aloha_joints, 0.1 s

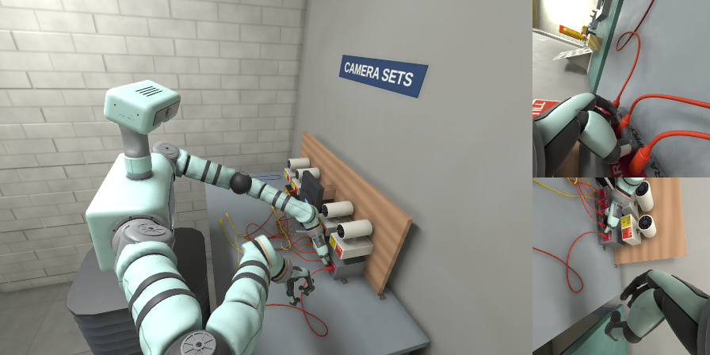R joints 75 93 -79 143 63 -80 71, 411 -304 192, 20 -44 -88, 91 42 0, 11, tips 14 22 91, 15 56 92, 6 36 62. L joints 74 9 -66 37 105 -46 -58, 619 -69 34, 41 0 -91, 1 100 1, 1, tips 18 -29 89, 17 -48 91, 5 -38 53. Torso joints 297. Base. Camera 181 -668 779, 25 84 -48, 96 -26 5
[1.300, 0.156, -1.159, 0.641, 1.834, -0.796, -1.020, 0.02, 0.018, -0.029, 0.089, 0.017, -0.048, 0.091, 0.005, -0.038, 0.053, 1.318, 1.630, -1.378, 2.488, 1.107, -1.392, 1.243, 0.14, 0.014, 0.022, 0.091, 0.015, 0.056, 0.092, 0.006, 0.036, 0.062, 0.297, 0.000, 0.000, 0.000]

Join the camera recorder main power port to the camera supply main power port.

[1.302, 0.155, -1.160, 0.640, 1.832, -0.797, -1.015, 0.03, 0.018, -0.028, 0.089, 0.016, -0.049, 0.091, 0.005, -0.037, 0.053, 1.316, 1.634, -1.377, 2.490, 1.105, -1.388, 1.242, 0.14, 0.014, 0.022, 0.090, 0.015, 0.056, 0.092, 0.006, 0.037, 0.062, 0.297, 0.000, 0.000, 0.000]
